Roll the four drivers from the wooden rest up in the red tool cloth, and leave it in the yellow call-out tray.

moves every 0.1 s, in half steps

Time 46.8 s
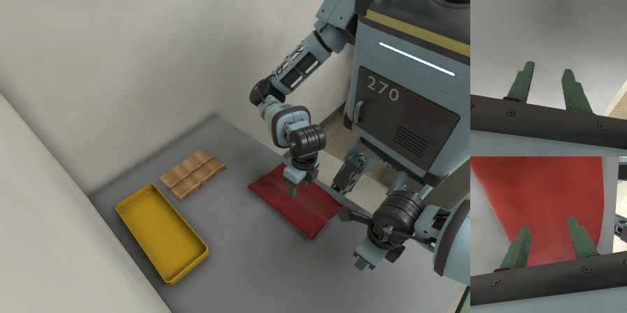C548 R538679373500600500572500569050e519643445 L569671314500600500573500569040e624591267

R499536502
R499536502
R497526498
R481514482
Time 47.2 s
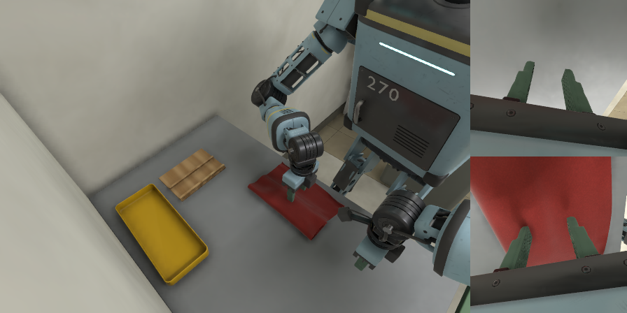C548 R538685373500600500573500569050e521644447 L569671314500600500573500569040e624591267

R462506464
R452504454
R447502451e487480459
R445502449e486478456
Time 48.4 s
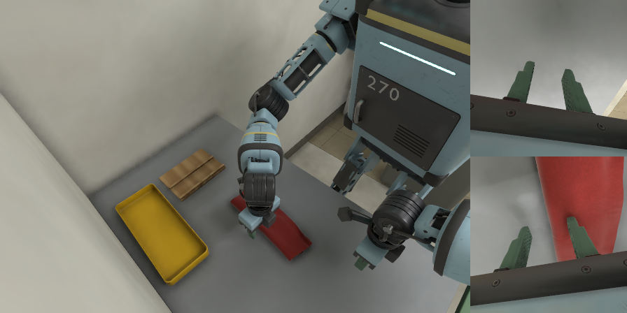C548 R505686343501600501573499569050e518630418 L569671314500600500573500569040e624591267

R455500456
R474486474
R492470497499502502540 L494500498500500500540
R502458528499508502540 L471502499500502500540
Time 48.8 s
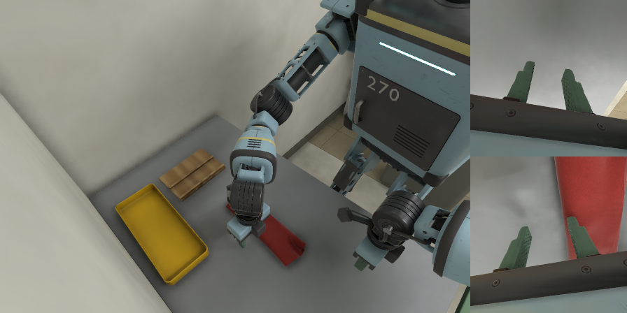C548 R499683337501600500573499568059e518626411 L569671313500600500573500569041e624591267

R511462554499512502540e471514565 L443508497500506500540
R515472569500516500537e473520577 L417512496500508500540
R515480569500516500500 L404514494500510500540
R511488544500510500500 L400516493500510500500e426508536
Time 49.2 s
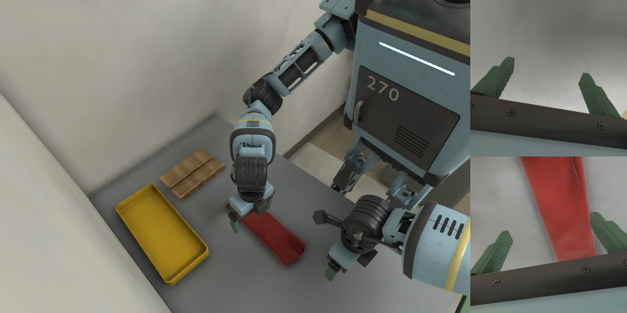C548 R502676350500600500580501561110e513629426 L553673312500600500576500565098e612592271

R506496516 L401516495500510500500e428508540
L411512494499508502500
L430510495499506502500
L461506497
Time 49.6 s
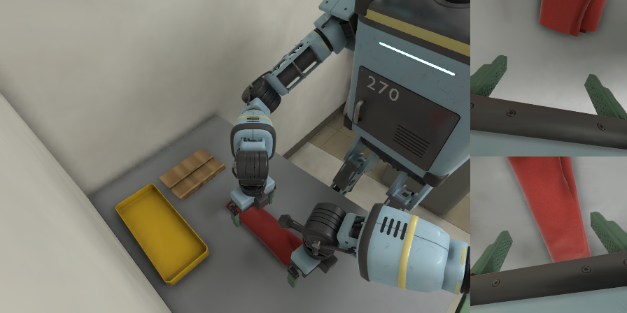C548 R502675352500600500580500559110e513630428 L534676311500600500580500560110e599595279

hold
hold
hold
hold
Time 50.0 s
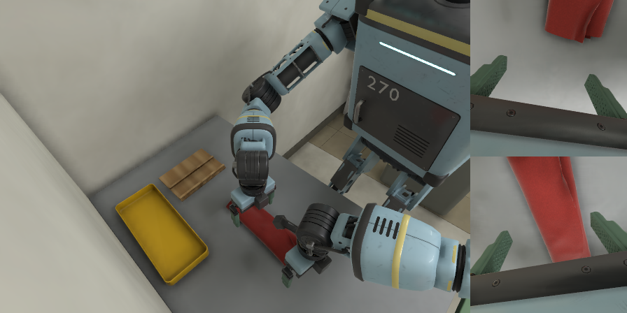C548 R502675352500600500580500559110e513630428 L533676311500600500580500560110e598595280

hold
B500499501
B500494503
B500487506
B499480510
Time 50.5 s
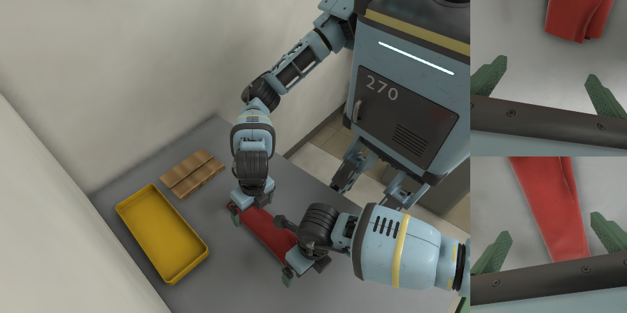C548 R502675353500600500580500560110e511630429 L533676312500600500580500560110e598595281

B499474513
B500470515
B500467516
B500466517
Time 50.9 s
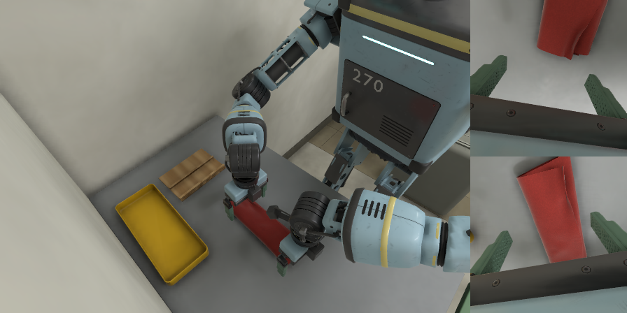C548 R497675359500600500577500564110e503630435 L530676319500600500577500564110e596595291

B499466516
B499467516
B500470515
B500475513
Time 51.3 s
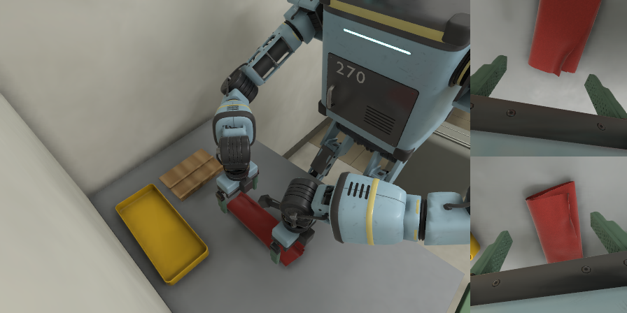C548 R492675365500600500574500567110e494630441 L526676327500600500574500567110e594595302

B500480509
B500487506
B500494503
hold
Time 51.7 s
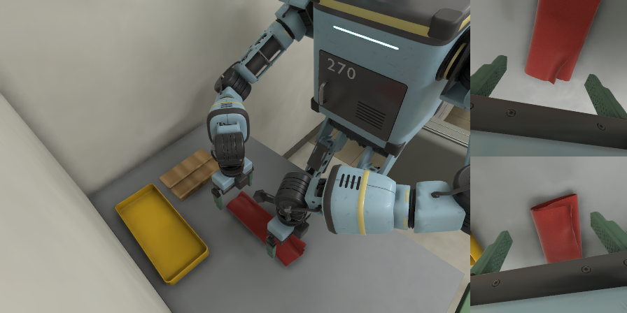C548 R489675368500600500573500569110e490630444 L524676330500600500572500569110e593595307

hold
hold
hold
R509526504500502500500 L505526503500502500500
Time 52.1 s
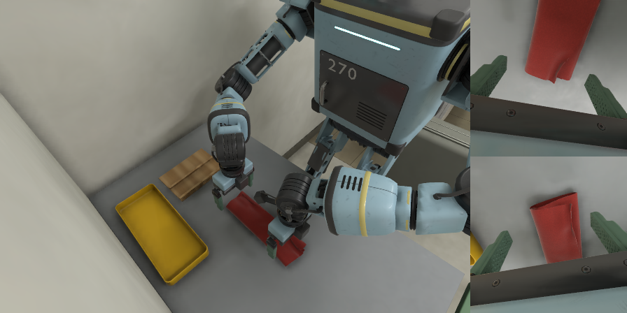C548 R489675367500600500573500569110e490630444 L524676330500600500573500569110e593595307

R518550505500504500500 L511550505500504500500
R517558504 L511558505
R507546500 L503548502500502500500
R503542500 L499540502
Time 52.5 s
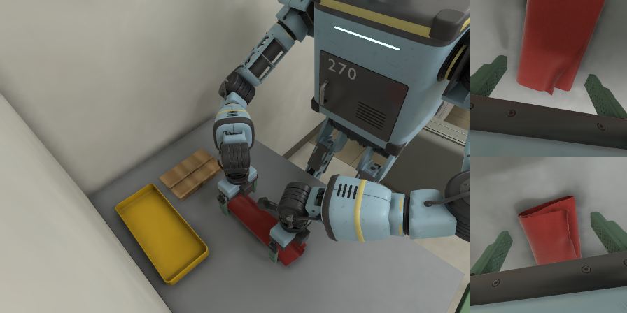C548 R492686368500600500574500567110e494635445 L526687331500600500574500567110e592601308

R502534501500500500460 L500534503500500500460
R500520500500500500460 L500520500500500500460
R499508502500500500460 L501510498500500500460
R500502500500500500460 L500502500500500500460
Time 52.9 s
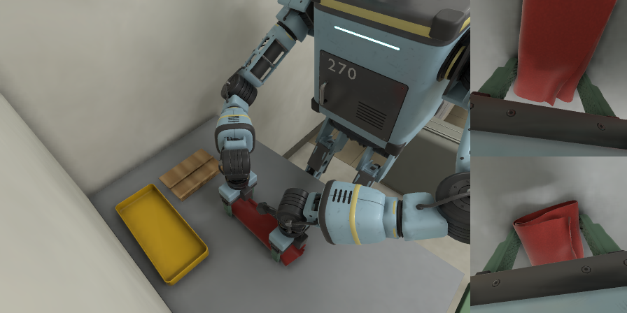C548 R492691368500600500574500567075e495636445 L526691331500600500574500567075e592604309

R502502501500500500490 L502502501500500500490
R502502501500500500490 L502502501500500500490
R502502501501500498490 L502502501500500500490
R500502500500500500490 L501502498500500500490
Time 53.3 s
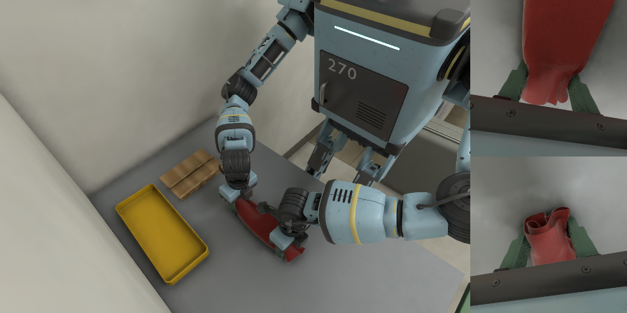C548 R492691368500600500574500567050e495636445 L526691331500600500574500567046e592604309

R500502500500500500490 L500502497500500500490
R500502500500500500490 L498502496500500500490
R498502499500500500490 L498502499500500500490
R500502500500500500490 L498502499500500500490
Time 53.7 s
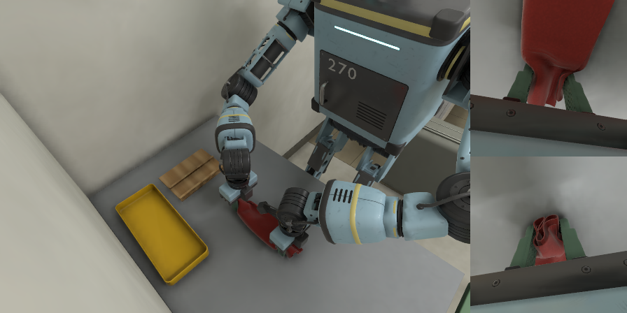C548 R492691368500600499574500567031e495636445 L526691331500600500574500567037e592604309

R500502500500500500490 L498502499500500500490
R500502500502500501490 L498502499500500500490
R498502499502500501490 L500502500500500500490
R498502499500500500492 L501502498500500500490
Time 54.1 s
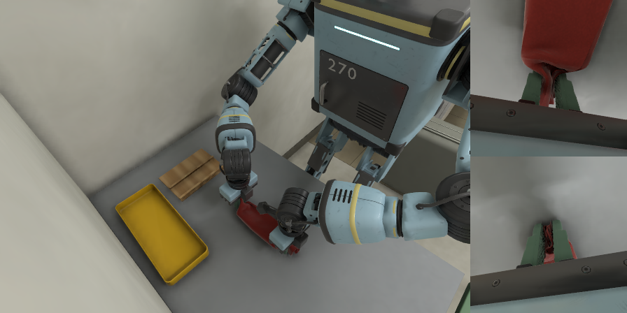C548 R492691368500600500574500567012e495636445 L526691331500600500574500567018e592604309

R500502500500500500494 L501502498500500500491
L500502497500500500494
L500502497500500500494
L500502500500500500495
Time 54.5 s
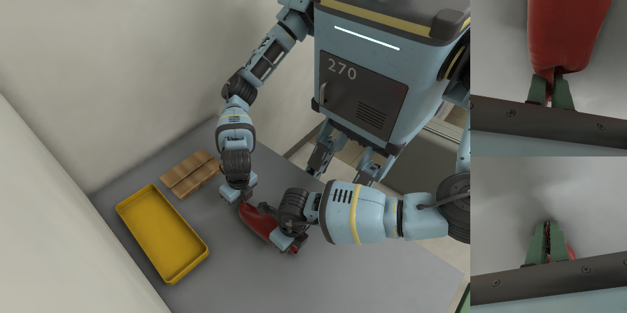C548 R492691368500600500574501567007e495636445 L526691331500600500574500567009e592604309

L500502500500500500495
hold
R499494502 L500494500
R499482502 L500482500e501484496
R494464498 L496466499e500474493
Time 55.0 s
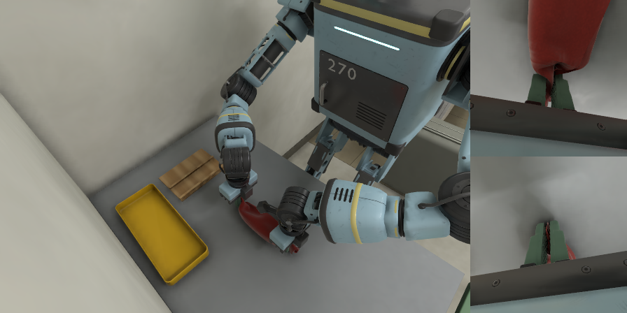C548 R492688368500600500574500567007e495636445 L526689331500600500574500567009e592603309

R490450498 L490452500500500503500
R484446499499500502500e480474498 L483444500499500504500
R472442498498500506500 L473440501499502504500
R455448498499500509500 L454448500499502509500
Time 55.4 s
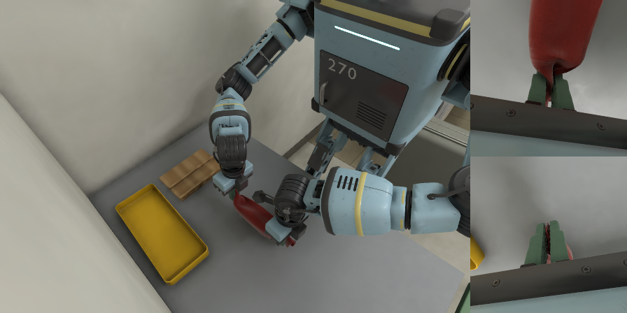C548 R487676368496600499574503567007e491631445 L521677331497600499574503567009e592596308

R436462497499500512500 L436464501499500512500
R419478497497500515500 L418476499497500515500
R407488496495500518500 L408486499496500519500
R405496497496502519500 L405494500495500521500
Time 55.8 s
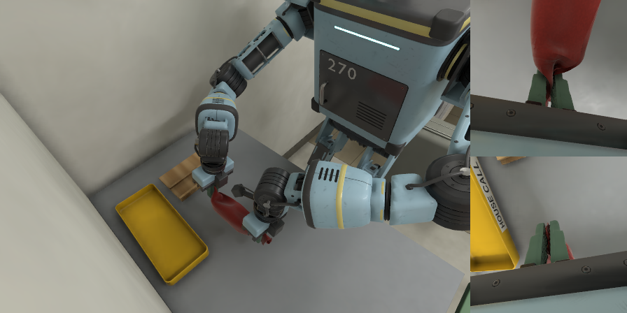C548 R470672367485599496573513567007e487626445 L504673330485599497573513567008e584596312

R405498497496502519500 L403498499495500521500e451506542
R413498495497500518500 L411500499496500519500e453506543
R425498496497500515500 L425498499497500515500
R451500497498500510500 L451500500498500510500
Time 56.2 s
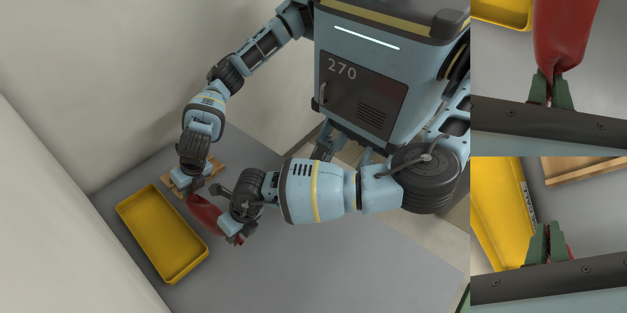C548 R452672366474596495572523566007e485621444 L486672330474596494571523566008e574598321

L478500500
R498500499
R501498498499500502500
hold
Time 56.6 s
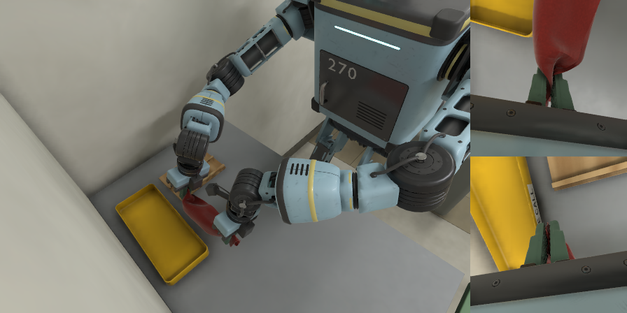C548 R451671366472596494571525566007e485621443 L485672330473596494571524566008e573598323

hold
R502502501
R503502500 L503500500
R506500499 L504500498 B501499500
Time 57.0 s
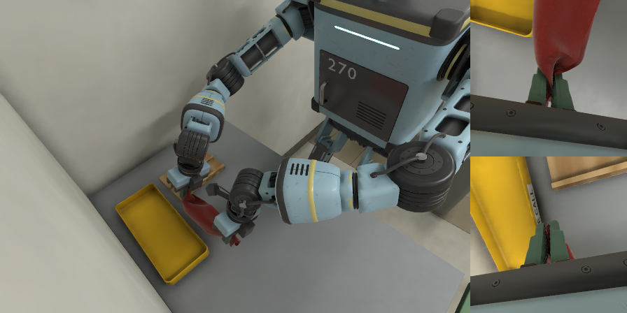C548 R451672366472596494571525566007e485621444 L485673330473596494571524566008e573598322

R509500497 L508500496 B502497500
R511500495 L511500495 B503494500
R515502493 L515500493 B504492500
R517500493 L517498493 B504491499
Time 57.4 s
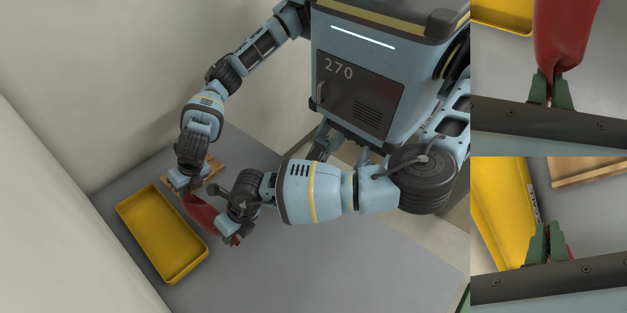C548 R451672366472596494571525566007e483622444 L485672329473596494571525566008e573598321

R521500490 L521500490 B505490499
R525500488e502498494 L524500490 B506489500
R526500487 L525500488 B507488500
R526500487 L526500487 B507487499
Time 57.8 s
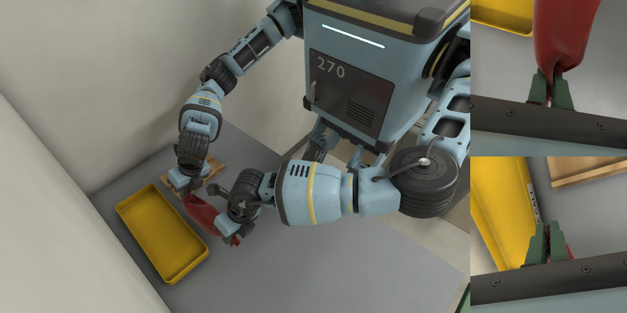C548 R451671365472596494571525566007e479622445 L485672329472596494571525566008e572597319

R528500488 L528500488 B507486499
R531500487500498500500 L530500489 B507486500
R532500486 L531500487 B507486500
R529500486 L531500487 B508486499
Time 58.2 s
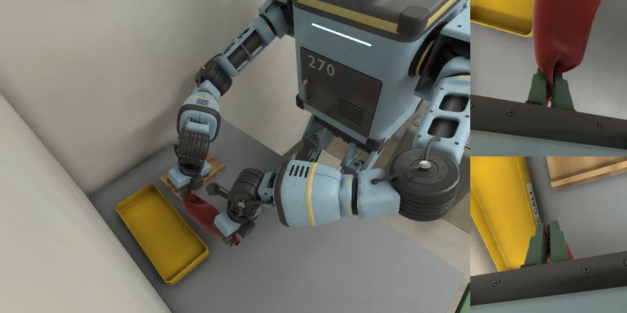C548 R452672366472596494571525566007e475623445 L485672330473596494571525566008e572597317

R528500488 L529500486 B508486499
R528500488 L527500485e524490483 B507486500
R528500488 L528500488e521490483 B506487500
R525498488 L527498489 B506488499
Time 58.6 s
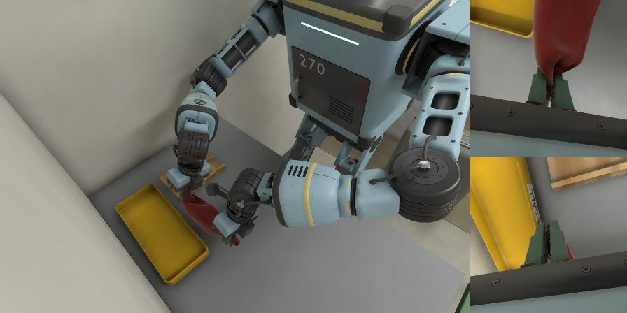C548 R451672366472596494571525566007e471624446 L485672330473596494571524566008e571595316

R522500489 L524500490 B506489499
R520498489 L518500491 B505490500
R517500493 L516500491 B504492500
R513500495 L513500495 B503494500
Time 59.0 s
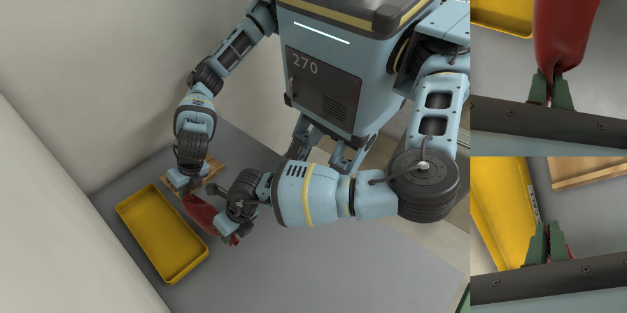C548 R451672366472596494571525566007e468625446 L485673330473596494571524566008e570595316

R511498495 L511498495 B502495500
R507498497 L507500497 B502497500
R503500500
hold
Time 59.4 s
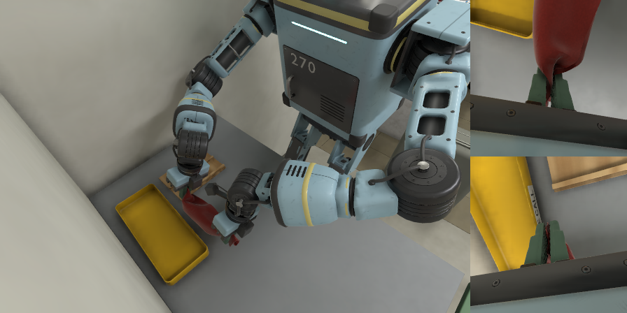C548 R451672366472596494571525566007e467625446 L484673330473596494571524566008e570595315

hold
hold
hold
hold
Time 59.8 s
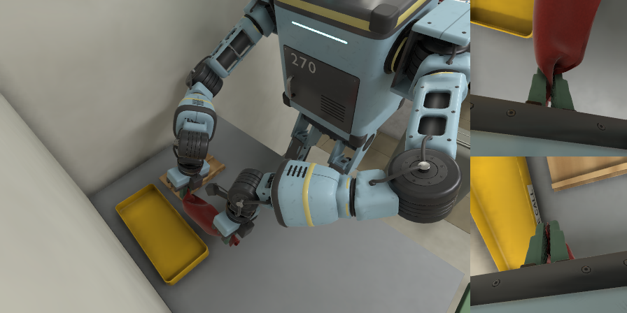C548 R451672366472596494571525566007e467625446 L485673330473596494571524566008e570595315

R470502501498502506500 L468500500498502506500
R437502500496502512500 L437502500498502513500
R410502500496504517500 L411502501496504519500
R397500501495504521500 L398500500494504523500
